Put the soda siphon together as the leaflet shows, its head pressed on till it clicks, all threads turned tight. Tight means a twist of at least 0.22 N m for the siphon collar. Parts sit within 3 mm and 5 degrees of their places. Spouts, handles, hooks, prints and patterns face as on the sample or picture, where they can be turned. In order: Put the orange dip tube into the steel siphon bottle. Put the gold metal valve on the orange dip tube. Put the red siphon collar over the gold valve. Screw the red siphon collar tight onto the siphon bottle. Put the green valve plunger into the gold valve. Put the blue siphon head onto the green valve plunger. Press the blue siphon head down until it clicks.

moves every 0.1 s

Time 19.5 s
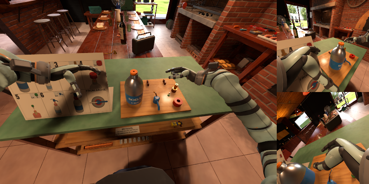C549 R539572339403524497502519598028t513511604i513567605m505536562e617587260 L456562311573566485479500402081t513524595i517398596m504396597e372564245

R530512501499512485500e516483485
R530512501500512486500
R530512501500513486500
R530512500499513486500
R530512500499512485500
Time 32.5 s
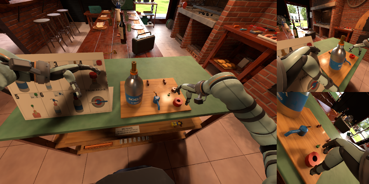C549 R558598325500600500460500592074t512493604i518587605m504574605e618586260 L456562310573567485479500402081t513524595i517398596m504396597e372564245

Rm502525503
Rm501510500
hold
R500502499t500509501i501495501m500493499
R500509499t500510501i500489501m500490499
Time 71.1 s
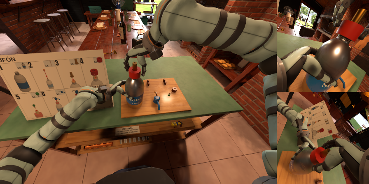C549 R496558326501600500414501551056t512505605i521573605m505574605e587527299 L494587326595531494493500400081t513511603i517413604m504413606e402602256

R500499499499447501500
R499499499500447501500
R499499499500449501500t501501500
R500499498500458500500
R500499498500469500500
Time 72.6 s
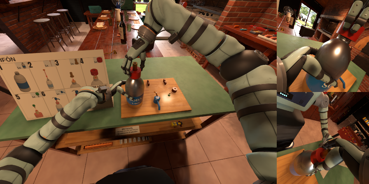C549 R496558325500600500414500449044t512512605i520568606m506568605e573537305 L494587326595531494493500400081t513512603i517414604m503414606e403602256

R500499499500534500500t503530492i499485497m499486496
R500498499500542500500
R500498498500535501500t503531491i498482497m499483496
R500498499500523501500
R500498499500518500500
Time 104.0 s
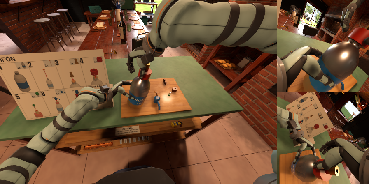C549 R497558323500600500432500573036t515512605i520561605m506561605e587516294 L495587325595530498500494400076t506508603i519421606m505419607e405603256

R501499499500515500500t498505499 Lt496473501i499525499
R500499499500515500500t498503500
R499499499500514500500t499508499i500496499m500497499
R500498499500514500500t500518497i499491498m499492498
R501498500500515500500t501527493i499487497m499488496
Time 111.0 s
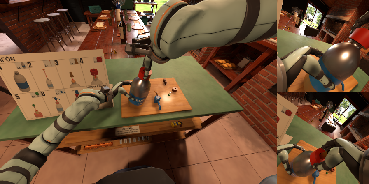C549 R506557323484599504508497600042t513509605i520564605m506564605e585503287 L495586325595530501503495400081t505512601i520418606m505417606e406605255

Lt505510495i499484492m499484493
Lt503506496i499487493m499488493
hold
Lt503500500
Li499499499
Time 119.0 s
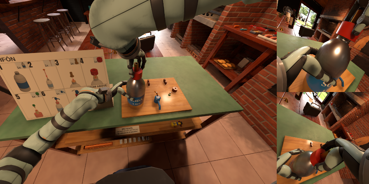C549 R497558325501600501557499582041t509510604i521563606m505564605e552491285 L495587324595530493493500400081t511509603i517411604m504412606e402602256

Rt500501500i500499500m500499500 Lt506478504i499514503m499508501
Rt500499500i500501500m500501500 Lt506481504i499512503
Rt501499500i500502500m500502500 Lt505483503i499510502m499507500
Rt502499500i500502500m500502500 Lt505484503m499506500
Rt502498500i500503500m500502500 Lt504485503i500509502m499505500
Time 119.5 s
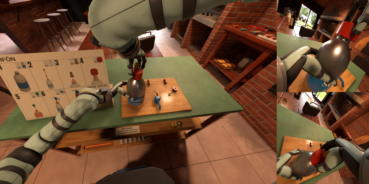C549 R497558325501600501559499581047t508507604i521566606m505568606e551491285 L495587324595530495494501400081t513510603i517411604m503412605e403602255

Rt503494500i499508500m500508500 L501498499t504486503i500508502
Rt503493500i499511500m500510500 Lt503487503
Rt503495500i499508500m500507500
Rt502499500 Lt503488503
R501499499500497500500 Li500508502m499505501
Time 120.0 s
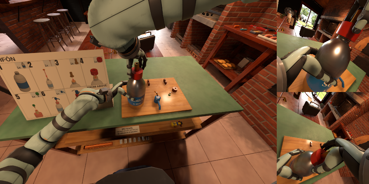C549 R497558325501600501559499581063t511501604i520576606m506577606e551491284 L495587324595530495495501400081t513510603i517411604m503411605e403603255

R501499499500492501500t501501500 Li500507502
R501499498500484501500 Lt503488503
R501498498500475500500
R501499499500466500500
R501499499500457500500
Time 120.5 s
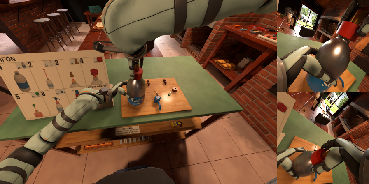C549 R497558325501600501524499597062t512502604i520577606m506577606e563495289 L495587325595530495495501400081t513510603i517411603m503411605e403603255

R501499499500452500500
R502499499500450501500
R502498500500449501500 Lt502489503m500505501
R501498500500449501500
R500499499499450500500
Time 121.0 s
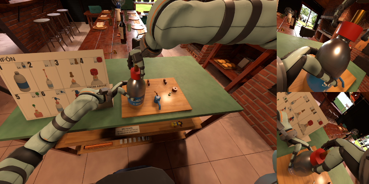C549 R497558325500600501436499577062t512502604i520577606m506577606e586514294 L495587324595531495495501400081t512511603i517411604m503411605e403603255

R500499499499450500500
R500499500499450501500
R500499500499450501500
R500499499500453501500
R499499499500459501500
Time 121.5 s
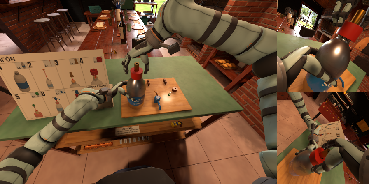C549 R497558325499600500400499495062t512502604i520577606m506577606e586530300 L495587324595531495495501400081t512511603i517411604m503411605e403602255

R499499498500471500500
R500499498500487500500
hold
hold
R500498499
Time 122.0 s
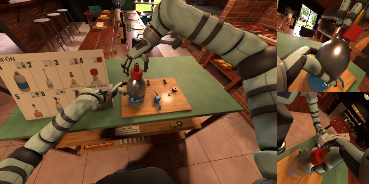C549 R497558325499600499405498469062t512502604i520577606m506577606e581533302 L495587324595531495495501400081t512511603i517411604m503411606e403603255

Re496507503 Lt501489503
Re493520506
Re491529507
Re488531507
Re484531507
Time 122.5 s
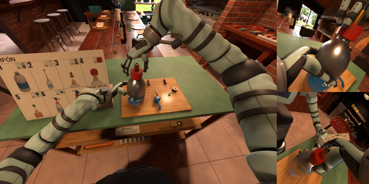C549 R497558325499600499405498470062t512502604i520577606m506577606e578543305 L495587324595531495495500400081t512511603i517411604m503411606e403603255

R500498499e484528505
R500492499e486514504
R500484498e491498503
R500470498e492481502
R501458499500501501500e492472501
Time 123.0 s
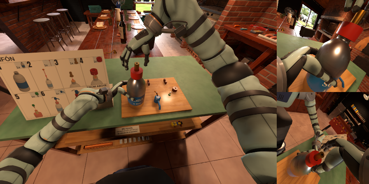C550 R497548325499600499405498470062t512502604i520577606m506577606e573546306 L495587324595531495495501400081t512511603i517411604m503411606e403603255

R502461499498507503500
R505471499496513506500
R509478500495516508500
R513485500495516509500
R518493500495516509500
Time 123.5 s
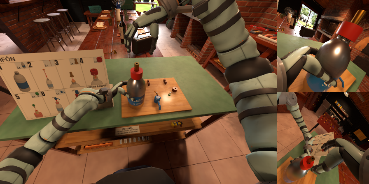C549 R501536325485599493401484495062t512502604i520577606m506577606e579540304 L495587324595531495495500400081t512511603i517411604m503411606e403602255

R522500501494516508500
R524507501494516508500
R524512501494516508500
R524515500495516508500
R523517500495516508500
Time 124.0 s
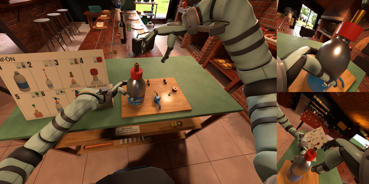C549 R513542326467594491409471528062t512502604i520577606m506577606e597550296 L495587324595531495495500400081t512511603i517411604m503411606e403602255

R522518500494516508500
R521518500494516508500
R521518500494516508500e524520475
R521519500494516508500e522520474
R521519500494516508500
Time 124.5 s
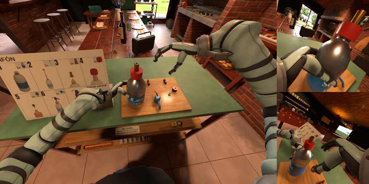C550 R525552327450586493427462558062t512502604i520577606m506577606e613560281 L495587324595531495495500400081t512511603i517411604m503411606e403602255

R520519500495516507500
R520520500495516507500
R520520499494516508500
R520520499494516508500
R520520499495516508500e510515471
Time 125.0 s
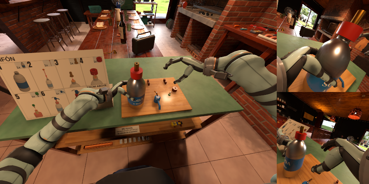C550 R535564328437577502455461580062t512502604i520577606m506577606e623567264 L495587324595531495495500400081t512511603i517411604m503411606e403602255

R519521499495517508500e507516473
R518521499494517508500e506517474
R518521499494516507500
R518521500495516507500
R518521499495516508500
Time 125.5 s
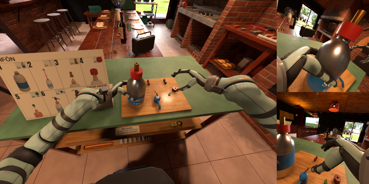C549 R546575329428568516488465593062t512502604i520577606m506577606e627576249 L495587325595531495495500400081t512511603i517411604m503411606e403602255

R517521499494516508500
R517521499494516508500
R516522499495517508500 Li500508502m500505500
R515523499495517507500e482536480
R514523499494516507500
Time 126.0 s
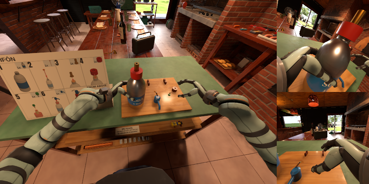C549 R555588329426559532523477595062t512502604i520577606m506577606e621593236 L495587325595531495495500400081t512511603i517411604m503411605e403603256

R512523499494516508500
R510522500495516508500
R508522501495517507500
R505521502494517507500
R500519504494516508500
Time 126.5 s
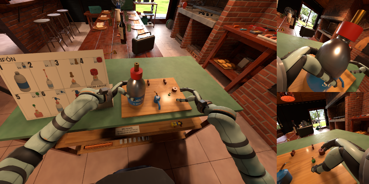C549 R560601331430552549553493584062t512502604i520577606m506577606e607610228 L495587325595531495495500400081t512511603i517411604m503411605e403602256

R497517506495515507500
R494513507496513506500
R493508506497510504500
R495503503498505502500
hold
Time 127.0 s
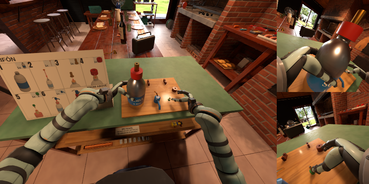C549 R557607335435550558567503574062t512502604i520577606m506577606e592620229 L495587325595531495495500400081t512511603i517411604m503411605e403602256

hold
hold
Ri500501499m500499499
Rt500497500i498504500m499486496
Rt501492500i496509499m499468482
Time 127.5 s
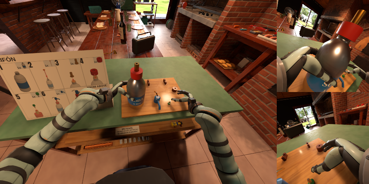C549 R557607335435550557567502574061t512500604i519580606m505568603e592620230 L495587325595531495495500400081t512511603i517411604m503411605e403602256

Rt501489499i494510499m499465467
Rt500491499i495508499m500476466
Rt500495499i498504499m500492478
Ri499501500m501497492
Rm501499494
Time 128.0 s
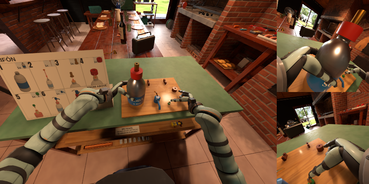C549 R557607335435550557567502574060t513490603i514589604m505537566e592620230 L495587325595531495495500400081t512511603i517411604m503411605e403602256

Rt500502501i499500500
R500492497501498500500t500510501i499495501m500500497
R500481495501494500500t500512501i499489501
R501475487501490500500t500511501i500488501
R500476477501487499500t500509500i500487500
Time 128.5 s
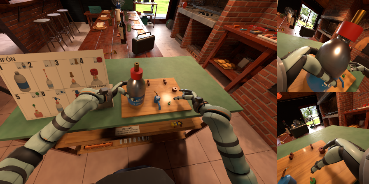C549 R557599330429549551559501581042t513502606i513577605m505537563e598616230 L495587325595531495495500400081t512511603i517411604m503411605e403602255

R499490472501485499500i500488500
R499512474501484500500t500503498i500488500
R498522483501486500500t500507499i500495500
R495520493500490500500t500510500i500495500
R495512498500494500500t500501500
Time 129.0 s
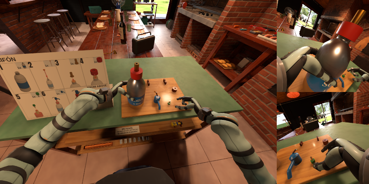C549 R555606321420550533538500592026t513512604i513564605m505537563e609607219 L495587325595531495495500400081t512511603i517411604m503411605e403602256

R497504499t500504500i500491499m500500498
Ri500498500m500500499
Rt500504500m500500501
Rt500501500i500501500m500500501
Rt500506499i500494499m500500499
Rt500502500i500501500m500500501
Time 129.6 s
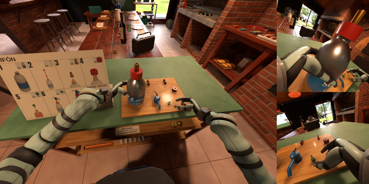C549 R555607321419550532537500593020t513516604i513560605m505537562e609607219 L495587325595531495495500400081t512511603i517411604m503411605e403603256

Rt500504500i500497500m500500499
Rt500500501i500503501m500500501
Rt500499500
hold
R499499499
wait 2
R498499500
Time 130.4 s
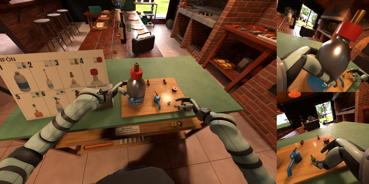C549 R555607321419550532537500593020t513517604i513561606m505536563e609607219 L495587325595531495495500400081t512511603i517411604m503411605e403603256

R494501501
R489504503
R485507505
R484508505500500499500
R488506504
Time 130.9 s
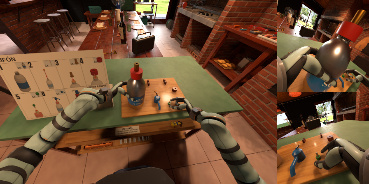C549 R548611324420550532537500593020t513517604i513561606m505536563e604612222 L495587325595531495495500400081t512511603i517411604m503411605e403602256

R492503502
hold
hold
hold
R500499499
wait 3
Rt500505500i500494499
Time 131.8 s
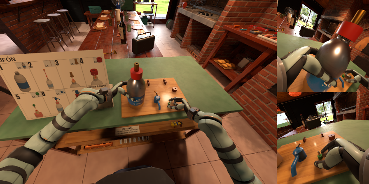C549 R547612324420550532537500593020t513517604i513561606m505536563e602614223 L495587325595531495495500400081t512511603i517411604m503411605e403603256

hold
Ri500494500
Rt500504500i500496500
Rt500504500i500496500
Rt500504500i500495500
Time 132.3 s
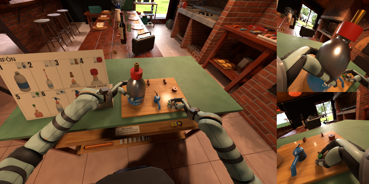C549 R547612324420550532537500593009t513523604i513554605m505536563e602614223 L495587325595531495495500400081t512511603i517411604m503411605e403603256

Rt500504500i500496500
Rt500504500i501495500
Rt500504500i501495500
Rt500503499i501496499
Rt500507498i501493497m500500498
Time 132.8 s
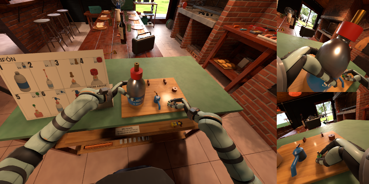C549 R547612324420550532537500593005t513526605i514550606m505537563e602614223 L495587325595531495495500400081t512511603i517411604m503411605e403603256

Rt501510496i502490495m500500497
Ri501490496
Rt501511497i501490497m500500497
R500496499m500500497
R500492499
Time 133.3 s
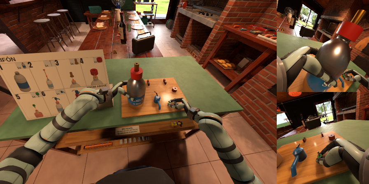C549 R547611324420550532537500593003t513527604i513549605m505537558e602613224 L495587325595531495495500400081t512511603i517411604m503411605e403602256

R500486499503500500500m500500497 Li499508502m500505501
R500480499508500500500
R499476498513500500500
R498476498517500500500i502489496m500500498
R497476498519500499500
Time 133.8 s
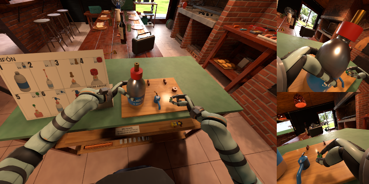C549 R547601324420544541537483591003t513527604i513549605m505537555e601614222 L495587325595531495495501400081t512511603i517411604m503411605e403603256

R497476498519500499500
R497476498519500500500m500501498
R496477498519500500500
R496477498519500500500
R496477499519500500500
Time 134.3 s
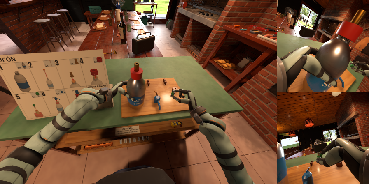C549 R545588324420528554537452580004t513527604i514549605m505538553e598616219 L495587325595531495495501400081t512511603i517411604m503411605e403603256

R496477499519500500500
R496477498519499500500
R496477498519499500500
R496476499519500500500
R495477499518500500500
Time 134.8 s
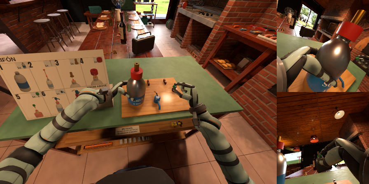C549 R543576324420507560536427558004t513527604i514549605m505538553e598616223 L495587325595531495495501400081t512511603i517411604m503411605e403603256

R495477499518500500500
R495477499519500500500
R495478499519500499500
R494478500519500499500
R493478500519500500500
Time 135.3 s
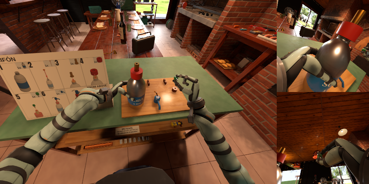C549 R540563324420487559535411529004t513527604i514549605m505538553e598616233 L495587325595531495495501400081t512511603i517411604m503411605e403603256

R493479500518500500500
R493479499518500500500
R494483499515500500500
hold
R499497499
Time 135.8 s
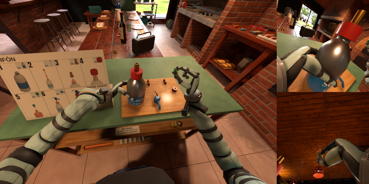C549 R537555324420472553536407504004t513527604i514549605m505538553e596616242 L495587325595531495495500400081t512511603i517411604m503411605e403603255

hold
hold
R496491499508500499500
R491484500516500499500t502511497
R489481501519499500500
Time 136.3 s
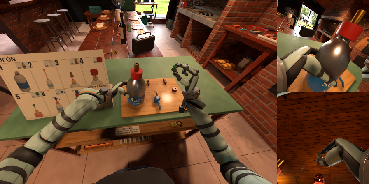C549 R535550324420464548535407489004t513527604i514549605m505538553e595615247 L495587325595531495495501400081t512511603i517411604m503411605e403603256

R489482500519500500500
R488483500518500499500
R486483500518500499500
R485484500519500499500 Lt501489503i500509503
R483486500519500499500
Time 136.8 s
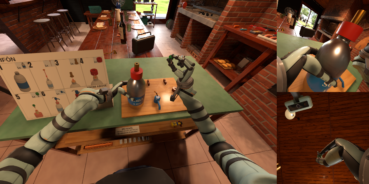C549 R527542324419451533534416457004t514527604i514549605m505538553e589612263 L495587325595531495495501400081t512511603i517411604m503411605e403603255

R481487500518500500500
R480488500518500500500
R479489500518500499500
R479490501518500499500
R479491501519500499500
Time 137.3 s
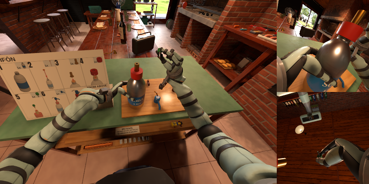C549 R516536324419442514534436431004t514527604i514549605m505538553e580605279 L495587325595531495495501400081t512511603i517411604m503412605e403603255

R479490500519500499500
R478490500518500499500
R478491500518500499500
R477493501518500499500
R478495501518500499500
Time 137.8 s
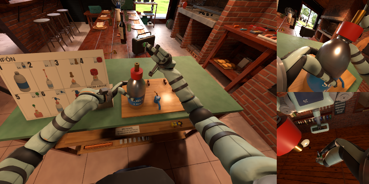C549 R504533325419442493534463413004t514527604i514549605m505538553e569594292 L495587325595531495495501400081t512511603i517411604m504412605e403603255

R481500500519500499500
R485506500519501499500
R490511500518501499500
R494514499517500499500
R498513499513500499500
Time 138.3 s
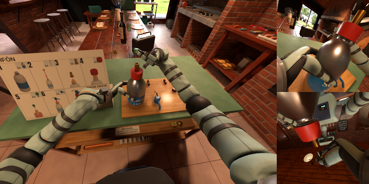C549 R498539325419448474534494406004t514527604i514549605m505538553e563582300 L495587324595531495495501400081t512511603i517411604m504412605e403603255

R500511499509500500500
R500506499505500500500
hold
hold
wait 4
R501499497
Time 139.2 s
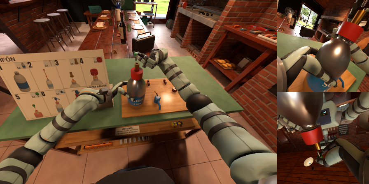C549 R498541325418450471534499406004t514527604i514549605m505538553e563580301 L495587324595531495495501400081t512511603i517411604m504412605e403603255

hold
hold
R500498498
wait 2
R501498497501500500500
R502499496501500501500
R502501496
